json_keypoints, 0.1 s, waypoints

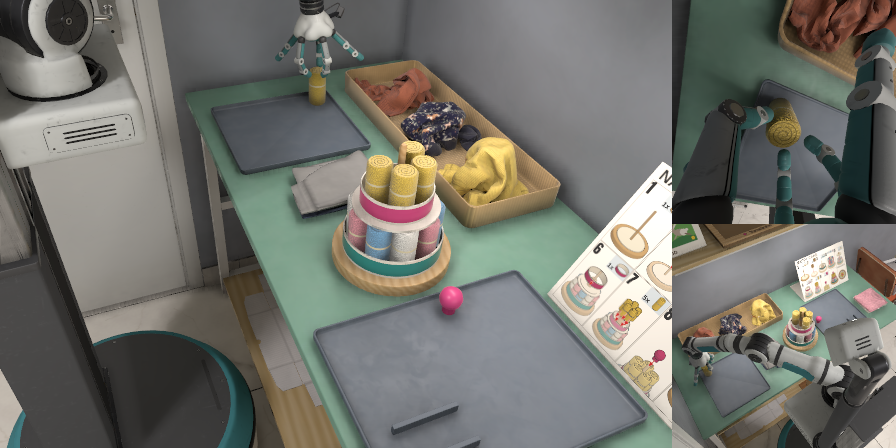R 670 395 887, 8 -6 -100, -53 -85 0, 52, tips 0 -34 147, 111 -36 131, 20 28 146, -20 27 146, -111 -36 131. Base. Camera 91 -933 1574, 34 69 -65, 91 -42 3
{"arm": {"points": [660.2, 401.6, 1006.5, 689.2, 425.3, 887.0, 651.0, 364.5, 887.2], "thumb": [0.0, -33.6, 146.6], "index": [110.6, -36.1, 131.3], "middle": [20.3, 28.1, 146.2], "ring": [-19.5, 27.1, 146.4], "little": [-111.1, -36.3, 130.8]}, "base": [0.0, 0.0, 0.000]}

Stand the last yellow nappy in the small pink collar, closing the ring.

{"arm": {"points": [660.3, 400.8, 996.4, 688.8, 423.3, 877.1, 652.3, 365.3, 877.1], "thumb": [0.0, -29.3, 146.5], "index": [112.4, -36.6, 129.3], "middle": [18.3, 25.3, 146.2], "ring": [-18.3, 24.6, 146.2], "little": [-112.8, -37.0, 129.1]}, "base": [0.3, 0.3, 0.000]}
